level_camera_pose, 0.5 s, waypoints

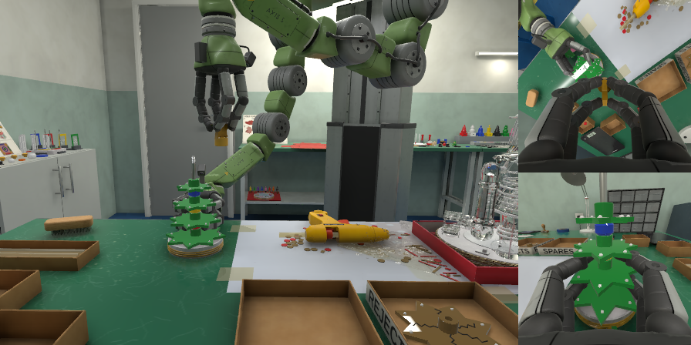R -129 208 619, 5 0 -100, -100 -1 -5, 23, tips 18 -19 147, 18 20 146, -18 20 147, -18 -19 147. L -70 17 590, 1 100 0, 74 -1 -67, 3, tips 18 9 147, 18 -10 147, -18 -8 146, -18 10 146. Base. Camera 270, 0 18 98, 100 -1 0
R468552405505500400400499495023t500500500i500500500m500500500r500500500 L482504398501600500574499433003t500500500i500500500m500500500r500500500 B500500500

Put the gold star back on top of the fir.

R468556405505506400400500495028t500497500i500502500m500502500r500496500 L466505401500600500573500432000t500487493i500518491m500516492r500485493 B499500500
